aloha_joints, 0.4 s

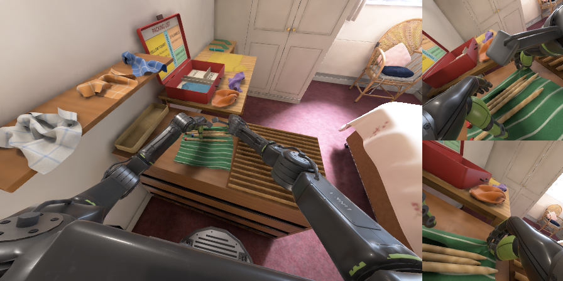R joints 63 -7 -81 31 16 -35 80, 706 39 723, 28 18 -94, 96 -10 27, 0, tips 15 45 122, 22 56 125, 4 54 124, -13 52 122, -28 53 110. L joints 35 25 -34 85 23 -59 34, 615 168 751, 14 -16 -98, -99 0 -15, 96, tips 16 11 123, 21 -104 125, 4 -100 125, -13 -101 123, -29 -96 107. Torso joints 350. Base. Head 12 50. Camera 99 17 1314, 63 13 -77, 21 -98 0
[0.616, 0.431, -0.600, 1.479, 0.395, -1.025, 0.592, 1.00, 0.016, 0.011, 0.123, 0.021, -0.104, 0.125, 0.004, -0.100, 0.125, -0.013, -0.101, 0.123, -0.029, -0.096, 0.107, 1.105, -0.116, -1.422, 0.540, 0.279, -0.612, 1.394, 0.00, 0.015, 0.045, 0.122, 0.022, 0.056, 0.125, 0.004, 0.054, 0.124, -0.013, 0.052, 0.122, -0.028, 0.053, 0.110, 0.350, 0.000, 0.000, 0.000, 0.208, 0.872]

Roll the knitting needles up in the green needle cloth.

[0.622, 0.430, -0.599, 1.472, 0.399, -1.024, 0.588, 0.99, 0.015, 0.006, 0.124, 0.021, -0.101, 0.125, 0.004, -0.100, 0.125, -0.012, -0.101, 0.122, -0.028, -0.100, 0.105, 1.105, -0.116, -1.422, 0.540, 0.279, -0.612, 1.394, 0.00, 0.017, 0.057, 0.116, 0.021, 0.046, 0.121, 0.005, 0.053, 0.123, -0.013, 0.052, 0.122, -0.028, 0.053, 0.110, 0.350, 0.000, 0.000, 0.000, 0.206, 0.872]
